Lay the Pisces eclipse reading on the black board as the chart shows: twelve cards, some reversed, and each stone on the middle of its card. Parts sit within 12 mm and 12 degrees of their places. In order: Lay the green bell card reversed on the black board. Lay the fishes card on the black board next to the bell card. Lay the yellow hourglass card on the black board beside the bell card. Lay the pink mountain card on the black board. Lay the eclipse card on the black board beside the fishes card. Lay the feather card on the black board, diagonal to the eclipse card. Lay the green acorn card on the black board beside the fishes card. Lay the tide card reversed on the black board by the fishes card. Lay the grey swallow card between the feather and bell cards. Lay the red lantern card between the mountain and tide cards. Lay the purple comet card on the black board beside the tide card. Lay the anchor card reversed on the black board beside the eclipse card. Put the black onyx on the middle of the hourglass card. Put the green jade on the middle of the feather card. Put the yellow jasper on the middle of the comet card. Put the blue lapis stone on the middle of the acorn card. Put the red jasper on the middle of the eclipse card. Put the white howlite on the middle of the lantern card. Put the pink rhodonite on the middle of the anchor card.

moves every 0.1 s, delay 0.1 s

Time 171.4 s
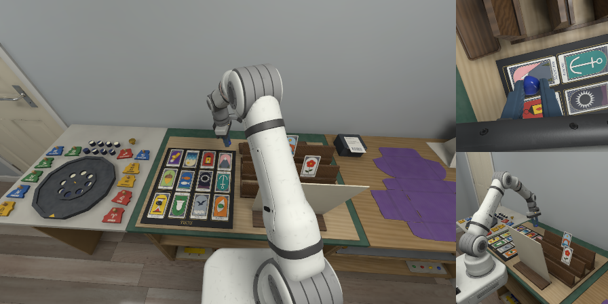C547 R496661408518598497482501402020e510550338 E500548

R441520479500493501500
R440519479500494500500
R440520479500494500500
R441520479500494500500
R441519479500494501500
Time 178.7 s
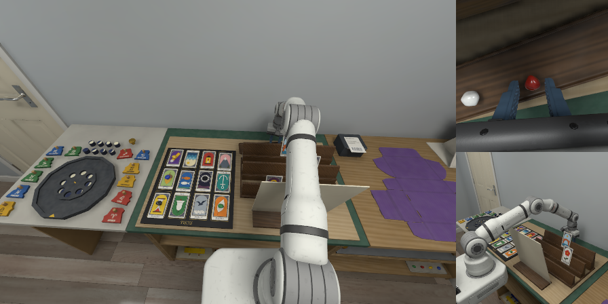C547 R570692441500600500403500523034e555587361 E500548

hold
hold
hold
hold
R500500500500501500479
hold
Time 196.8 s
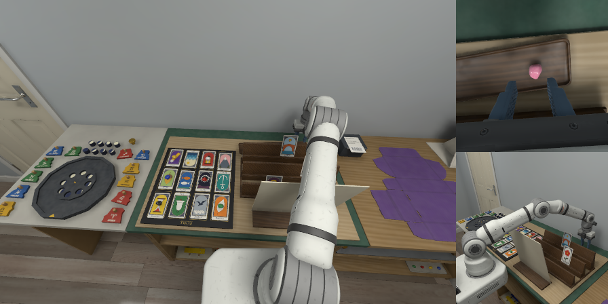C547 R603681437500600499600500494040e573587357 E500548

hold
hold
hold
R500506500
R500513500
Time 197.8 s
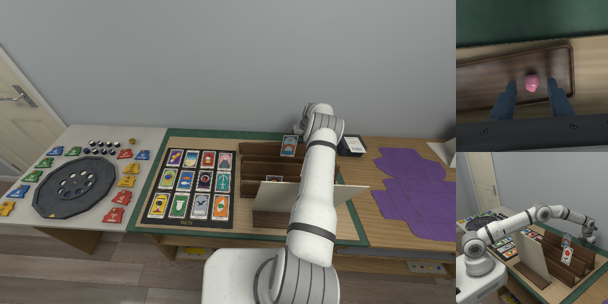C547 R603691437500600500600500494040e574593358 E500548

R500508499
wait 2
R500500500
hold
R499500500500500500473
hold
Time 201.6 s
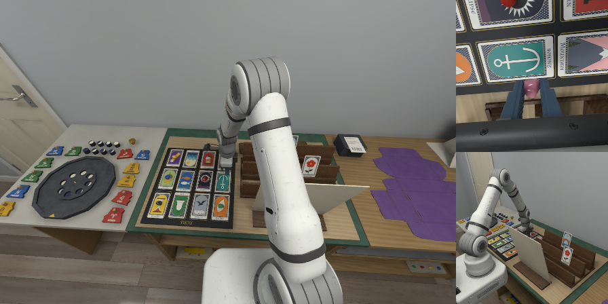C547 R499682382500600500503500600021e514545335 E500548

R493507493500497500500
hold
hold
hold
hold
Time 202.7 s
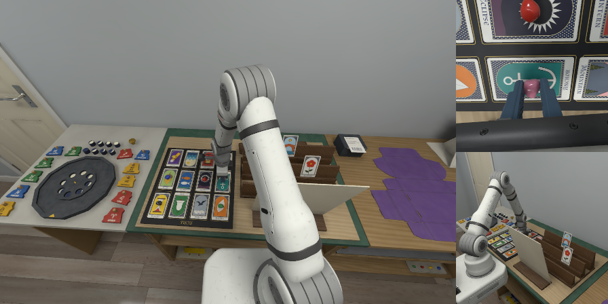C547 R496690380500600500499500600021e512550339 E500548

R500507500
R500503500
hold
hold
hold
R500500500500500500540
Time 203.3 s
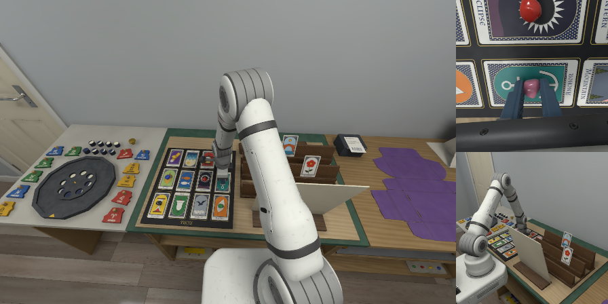C547 R496692380499600500499500600021e511551340 E500548

hold
hold
hold
hold
hold
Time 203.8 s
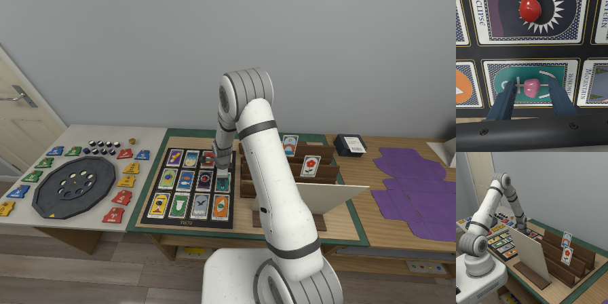C547 R496692380499600500499500600053e511551340 E500548

hold
hold
R500498500
R500494500
R501488500500499500500
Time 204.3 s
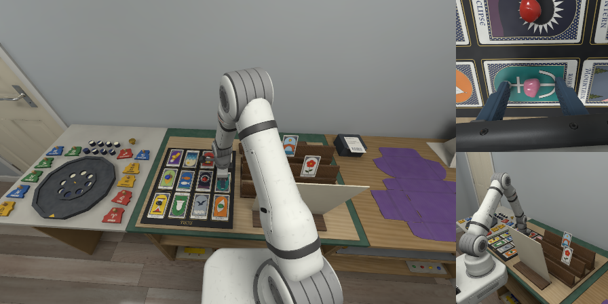C547 R496691380499600500499500600061e511550339 E500548

R502482501500497500500
R507478502500491500500
R513475504500482500500
R518475507500473500500
R523477509500465500500
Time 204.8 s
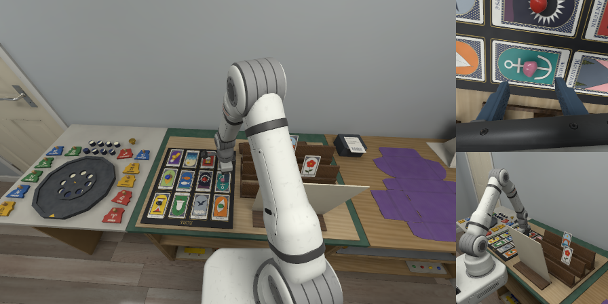C547 R501679381500600500473500596061e517542334 E500548

R526478510500461500500
R527478510500460500500
R528478509500459500500
R528478510500459500500
R526480510500461500500
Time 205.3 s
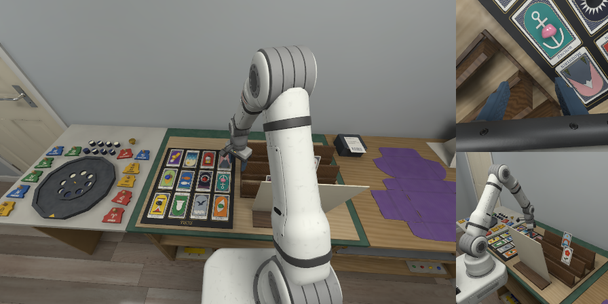C547 R516667387500600500415499552061e527536330 E500548

R524481509500464500500
R519485506500471500500
R513489505500480499500
R507494503500488499500
hold
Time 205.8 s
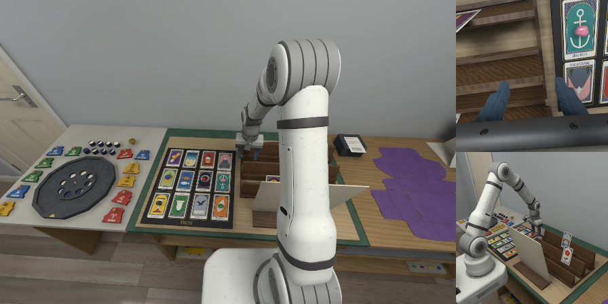C547 R525660390500600500400500508061e532534327 E500548

hold
hold
hold
hold
hold
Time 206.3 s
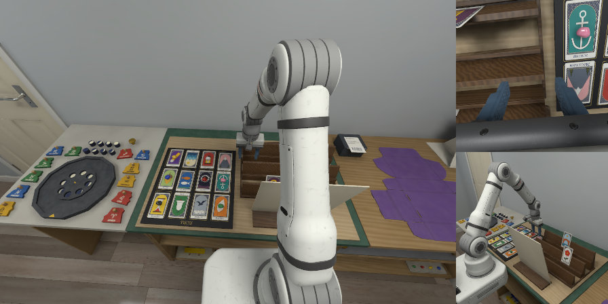C547 R525660390500600500400500507061e532534327 E500548

hold
hold
hold
hold
hold
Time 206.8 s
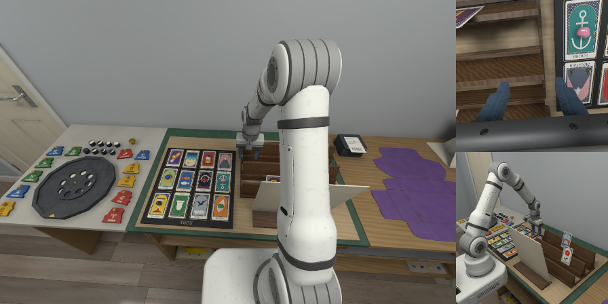C547 R525660390500600500400500507061e532534327 E500548

done
